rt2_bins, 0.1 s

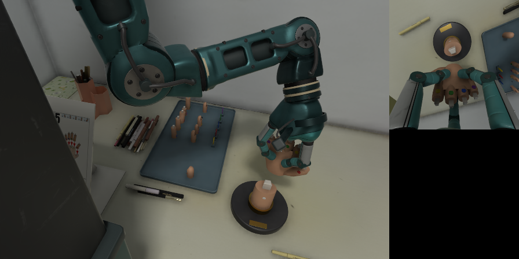R 236 -309 157, 6 1 -100, 77 63 6, 28, tips 0 -18 150, 15 9 149, -27 16 152. Base. Camera -163 -214 553, 72 19 -67, 28 -96 3

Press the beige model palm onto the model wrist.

0 119 130 134 128 128 146 234 128 128 128 128 128 128 128 128 128 128 128 128
